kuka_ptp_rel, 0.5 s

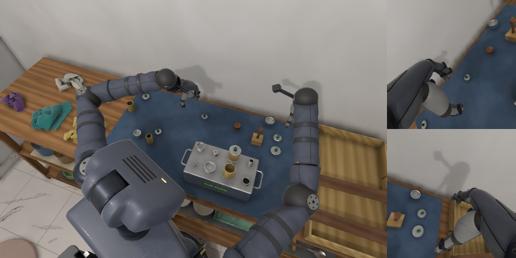R joints 87 12 -57 51 48 -80 29, 752 -111 294, 0 0 -100, 100 5 0, 96, tips 15 -12 123, 24 105 124, 6 106 125, -10 40 66, -21 39 59. L joints 89 63 -74 112 67 -80 48, 552 278 270, 0 1 -100, -100 1 0, 59, tips 15 -9 124, 24 -84 125, 6 -84 125, -10 -40 66, -21 -39 59. Torso joints 706. Base. Camera 33 -200 1029, 44 39 -81, 65 -76 -1

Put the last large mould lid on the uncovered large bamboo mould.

R: PTP_REL {A1 -6.30, A2 1.50, A3 -0.73, A4 3.46, A5 -2.68, A6 3.90, A7 2.20}
R: GRIP(58.7)
R: SET_thumb({thumb_x 0.2, thumb_y 22.6, thumb_z 1.3})
R: SET_index({index_x -0.1, index_y -25.6, index_z 1.0})
R: SET_middle({middle_x -0.1, middle_y -22.3, middle_z 0.0})
L: PTP_REL {A1 0.00, A2 -0.06, A3 0.00, A4 -0.04, A5 -0.02, A6 -0.01, A7 0.01}
L: GRIP(59.7)
